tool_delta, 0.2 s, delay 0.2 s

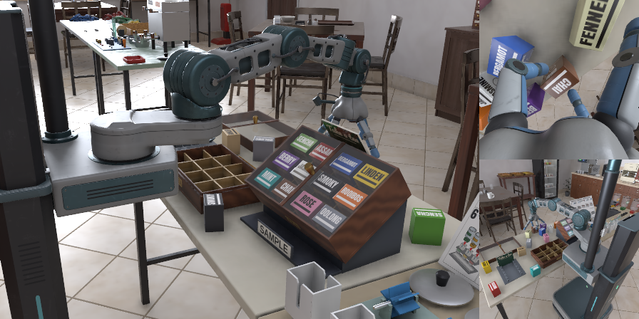R 325 522 1432, 0 100 0, 88 0 48, 58, tips 0 -39 158, 124 0 138, 0 38 157, -124 0 138. Base. Camera 594, 0 37 93, 100 -1 0

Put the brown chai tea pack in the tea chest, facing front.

R500500500500500500486t500510500i502500498m500495501r498500498 B500500500
